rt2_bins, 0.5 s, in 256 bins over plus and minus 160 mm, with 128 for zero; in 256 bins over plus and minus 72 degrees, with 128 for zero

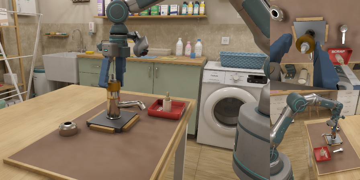R 547 345 161, 0 0 -100, -11 -99 0, 66. Camera 49 972 354, 54 -80 -26, -83 -56 1

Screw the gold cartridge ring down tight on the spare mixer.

0 128 128 128 128 128 128 173
